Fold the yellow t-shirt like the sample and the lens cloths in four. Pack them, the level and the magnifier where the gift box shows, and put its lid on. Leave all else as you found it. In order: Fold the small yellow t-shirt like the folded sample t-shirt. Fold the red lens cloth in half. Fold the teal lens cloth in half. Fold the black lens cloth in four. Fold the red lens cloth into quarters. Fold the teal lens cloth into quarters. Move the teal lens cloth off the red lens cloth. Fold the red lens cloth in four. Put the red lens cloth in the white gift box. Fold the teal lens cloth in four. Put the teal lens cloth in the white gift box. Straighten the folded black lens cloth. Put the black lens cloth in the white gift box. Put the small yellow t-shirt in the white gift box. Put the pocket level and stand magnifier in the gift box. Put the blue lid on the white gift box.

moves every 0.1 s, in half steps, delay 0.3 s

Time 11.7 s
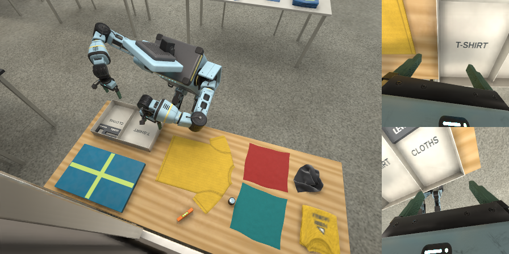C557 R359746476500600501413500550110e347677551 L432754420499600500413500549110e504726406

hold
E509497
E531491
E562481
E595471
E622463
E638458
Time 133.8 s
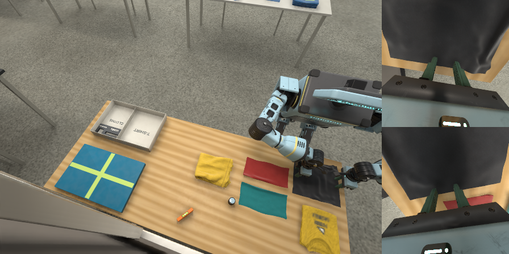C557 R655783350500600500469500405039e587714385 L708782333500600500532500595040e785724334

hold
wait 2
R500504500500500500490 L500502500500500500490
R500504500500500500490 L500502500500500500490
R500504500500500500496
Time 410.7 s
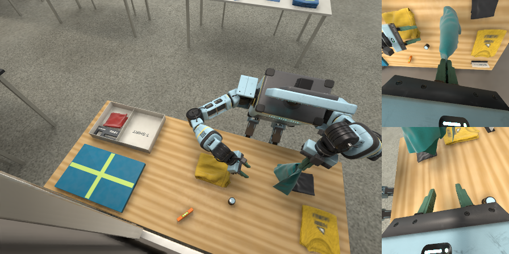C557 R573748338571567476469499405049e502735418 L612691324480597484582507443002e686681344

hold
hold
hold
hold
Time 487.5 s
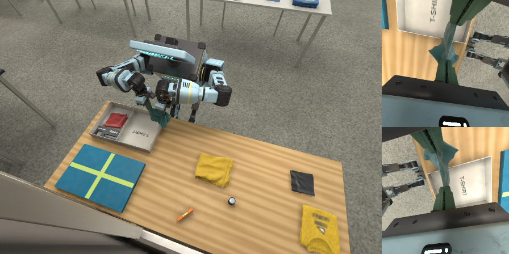C557 R430730434513599495468499405002e362703476 L451730427486599505532500595003e535689424

B494465500
B495467500
B495467499
B495468499
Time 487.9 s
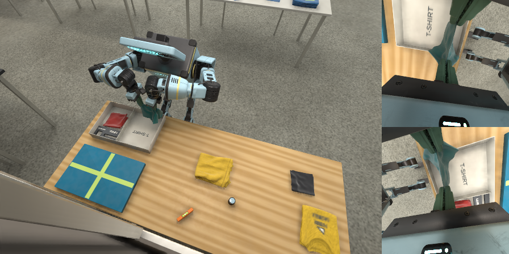C557 R416730442513599495468499405002e347703484 L436730435486599505532500595003e520689431

B495469500
B495470500
B495471500
B495472500
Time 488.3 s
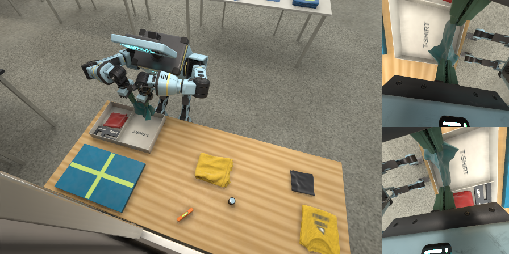C557 R402730449513599495468499405002e334703491 L423730441486599505533500595003e507689438

B496474500
B496475499
B496475499
B496476500
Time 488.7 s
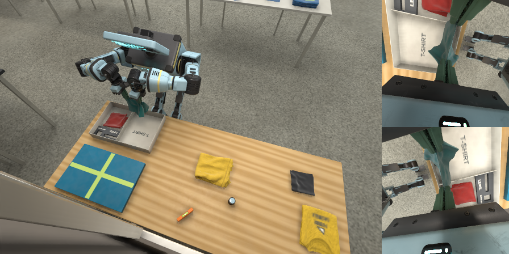C557 R391730455513599495468499405002e323703497 L412729448486599505533500595003e495689444

B496477500
B496479500
B497480500
B497482500
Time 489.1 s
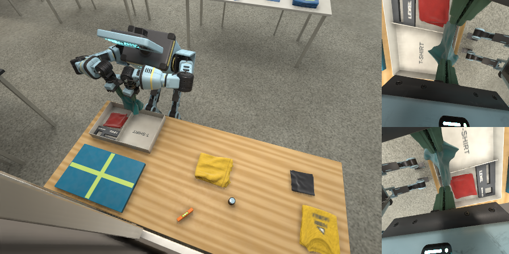C557 R380730461513599495468499405002e311703504 L401729454486599505533500594003e483689450

B497483499
B497484499
B498485500
B498487500
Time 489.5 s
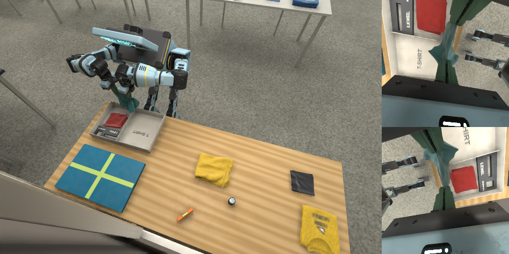C557 R373730465513599495468499405002e305703507 L394730457486599505533500594003e478689454

B498488500
B498489500
B499490500
B499492500
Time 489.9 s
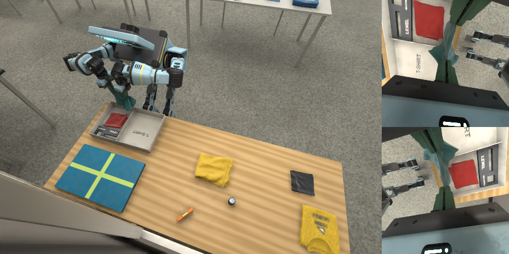C557 R367730468513599495468499405002e299703510 L388729460486599505533500594003e472689457

B499494500
B499495500
B499496500
hold
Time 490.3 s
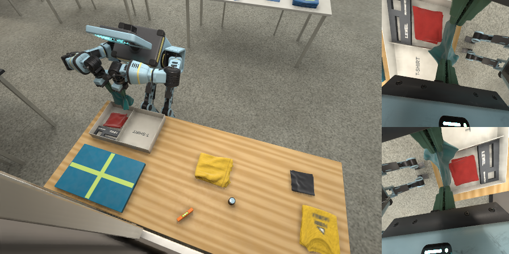C557 R363730470513599495468499405002e295703512 L383730463486599505533500594003e467689459

hold
hold
R500500500500500500500 L500500500500500500500
hold
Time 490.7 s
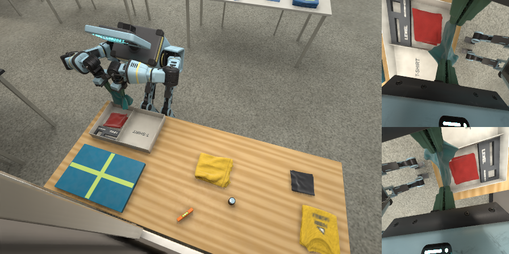C557 R362730471513599495468499405002e294703513 L382729463486599505533500594003e466689460

hold
R500500500
hold
hold
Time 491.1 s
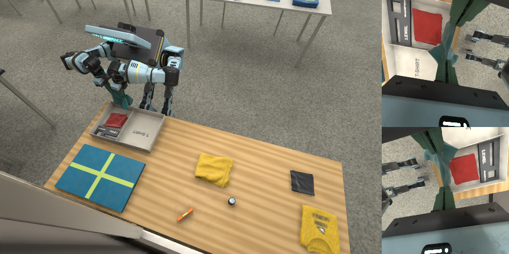C557 R362730471513599495468499405002e294703513 L382729464486599505533500594003e466689459

L502500499
hold
hold
hold
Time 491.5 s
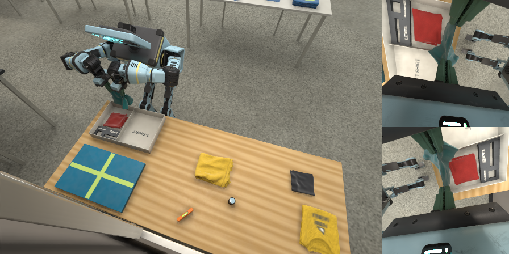C557 R362730471513599495468499405002e294703513 L382729463486599505533500594003e466689459

hold
R499504511502500499500 L501504510502500499500
R498508526504500501500 L502508525504500499500
R499514540506500500500 L503512539503498497500
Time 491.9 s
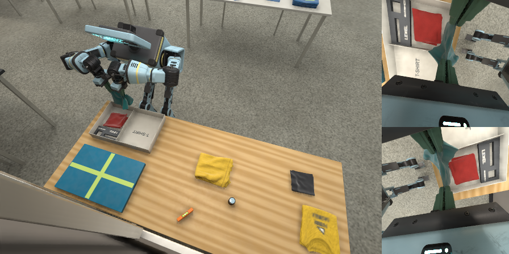C557 R362730471513599495468499405002e294703513 L382729463486599505533500594003e466689459

R498516549508498497500 L504516549505498496500
R496518552508498497500 L503516554508498497500
R497520554508498497500 L504518556508498497500e496496501
R498528551510500499500 L506526551509500495500
